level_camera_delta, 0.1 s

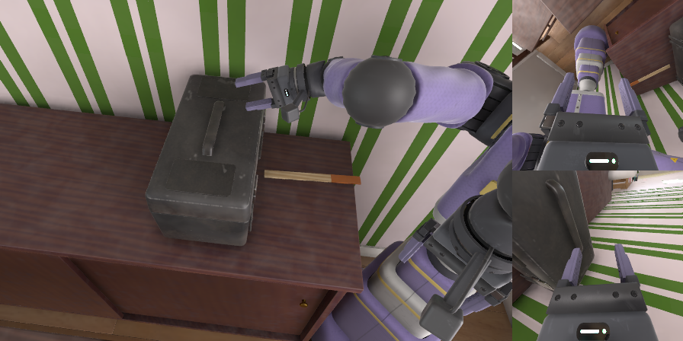R 0 425 529, -93 36 10, -36 -93 4, 50. L 227 369 140, 0 100 0, -63 0 78, 68. Camera 707, 3 78 62, 100 -4 0

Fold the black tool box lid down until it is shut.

done
